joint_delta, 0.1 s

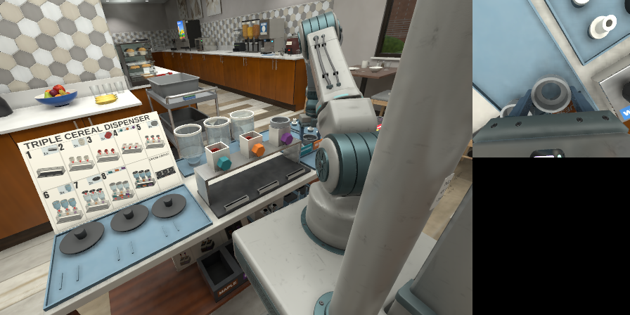R joints 29 53 -16 83 19 46 -27, 526 -377 40, 1 0 -100, -43 -90 -1, 72. Torso joints 526. Base. Camera -144 337 502, 78 -37 -50, -46 -88 -7

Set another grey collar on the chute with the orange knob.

R492461490500486542509492 B500500500
